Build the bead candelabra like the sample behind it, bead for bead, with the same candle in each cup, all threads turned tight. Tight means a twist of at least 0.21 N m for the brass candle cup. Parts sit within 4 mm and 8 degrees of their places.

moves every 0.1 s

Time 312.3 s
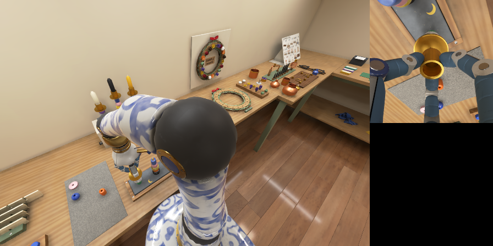C544 R444637321500600499461499408021t500482645i516510645m485510645e499535276

R500513501e519502538
R499511500e509502524
Re503501510
hold
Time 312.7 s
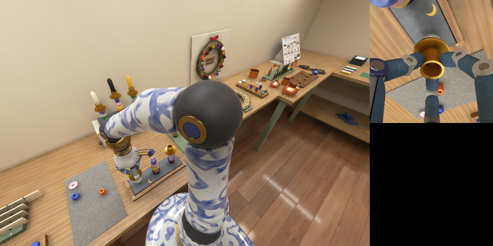C544 R443641321500600499461499408021t500482645i516511645m485510645e504535288

hold
hold
R500500500500522500500
R500500500500544500500i465480472
R500500500500553500500
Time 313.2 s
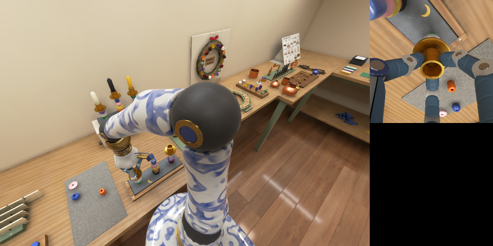C544 R443641321500600499442499419021t500482645i517510645m485511645e503535286

R500500501500553501500
R500500501500552501500
R500500500500553500500
R500500501500553500500
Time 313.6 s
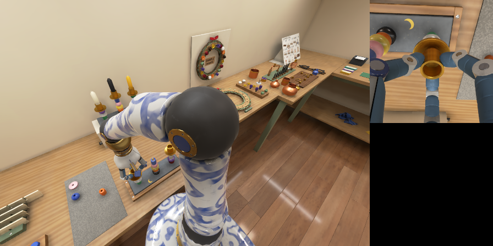C544 R444641321499600500400499494021t500482645i516511645m485511645e501535283

R500500501500553500500
R500500501500553500500
R500500501500552501500
R500501501500553501500
